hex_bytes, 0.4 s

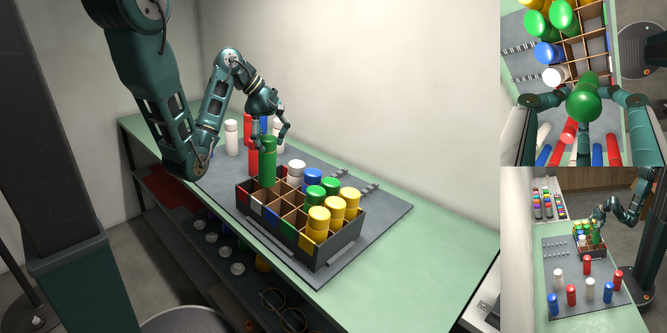R 51 364 735, 16 99 -1, -99 16 5, 48, tips 0 -31 152, 29 17 153, -28 16 153. Base. Camera 632, 0 52 85, 100 0 0

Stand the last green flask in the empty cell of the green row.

CD55398927EA802864C6C800800800800800800800800800800800800
